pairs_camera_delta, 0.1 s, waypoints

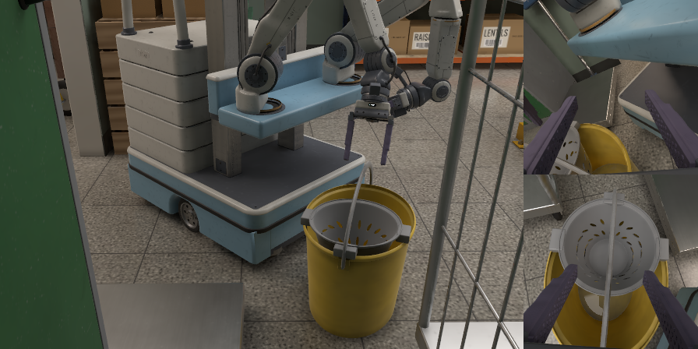R 253 -41 1229, -17 98 -8, -94 -14 31, 78. L 270 -166 1413, -94 33 -10, -11 -3 99, 80. Camera 925, -1 -90 -44

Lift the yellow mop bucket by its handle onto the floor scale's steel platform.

R: position x=-7 y=+30 z=-9 grip=-18 | L: position x=-1 y=+0 z=-1
